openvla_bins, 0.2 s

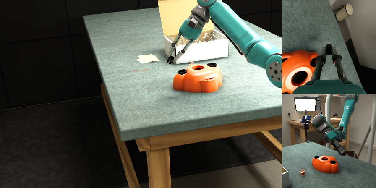R 115 -137 1456, -56 83 3, -82 -56 4, 16. Camera 584, -7 -92 -39

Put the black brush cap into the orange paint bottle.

141 119 149 173 93 136 0
